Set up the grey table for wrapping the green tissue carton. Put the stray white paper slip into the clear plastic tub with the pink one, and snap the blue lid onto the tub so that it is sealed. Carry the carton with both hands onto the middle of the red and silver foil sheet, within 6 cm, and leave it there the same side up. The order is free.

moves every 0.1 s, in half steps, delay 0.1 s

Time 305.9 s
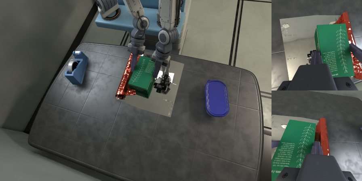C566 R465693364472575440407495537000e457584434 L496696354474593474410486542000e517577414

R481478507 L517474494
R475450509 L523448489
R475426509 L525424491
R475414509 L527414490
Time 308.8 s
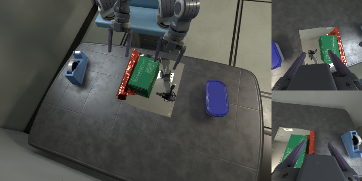C566 R453657368473575440407495536080e435574460 L508659350472593475411485542080e520574434

hold
hold
hold
hold
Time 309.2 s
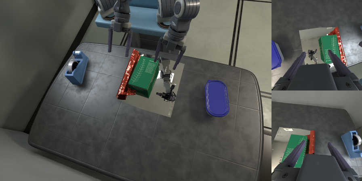C566 R453657368473575440407495536080e435574460 L508659350472593475411485542080e520574434

done
